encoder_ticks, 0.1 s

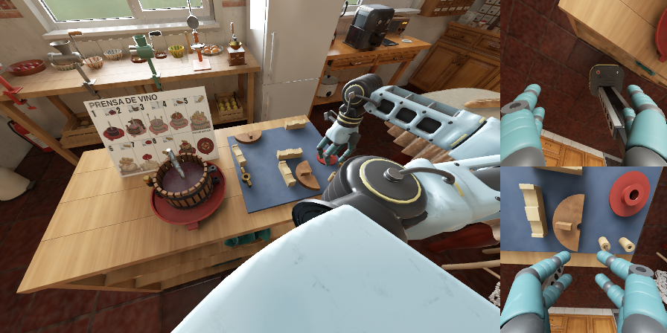R joints 89 133 -90 126 -87 95 -71, 181 -511 159, -9 6 -99, -45 -89 -1, 34, tips 19 -25 131, 19 25 131, -19 25 131, -19 -25 131. L joints 8 116 20 124 -53 97 -51, 327 307 345, 0 0 -100, 0 -100 0, 112, tips 19 66 131, 19 -66 131, -19 -66 131, -19 66 131. Torso joints 762. Base. Head -44 52. Camera 105 -53 586, 44 -43 -79, -69 -72 0
3062,3566,1023,3479,1054,3124,1239,34,19,-25,131,19,25,131,-19,25,131,-19,-25,131,2136,3368,2276,3454,1449,3150,1466,112,19,66,131,19,-66,131,-19,-66,131,-19,66,131,762,0,0,2048,1547,2640

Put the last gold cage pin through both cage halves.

3049,3644,1015,3441,1025,3111,1000,34,19,-24,131,19,26,131,-19,25,131,-19,-25,131,2135,3368,2276,3454,1448,3150,1465,112,19,66,131,19,-66,131,-19,-66,131,-19,66,131,762,0,0,2048,1548,2640
